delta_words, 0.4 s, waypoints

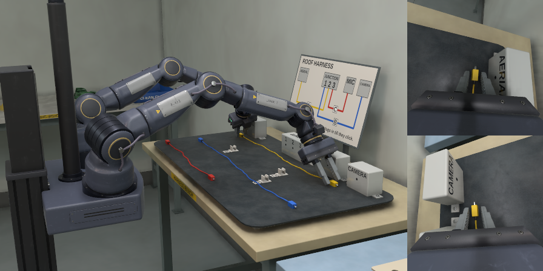R 377 552 1528, 37 82 -45, -91 22 -35, 28. L 140 551 2130, -5 81 59, 91 -21 36, 27. Base. Camera 572, -1 25 97, 100 3 0

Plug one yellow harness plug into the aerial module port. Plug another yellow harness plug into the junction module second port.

R right 0 tipaway 0 close 28 L right 0 tipaway 0 close 27 B500500500
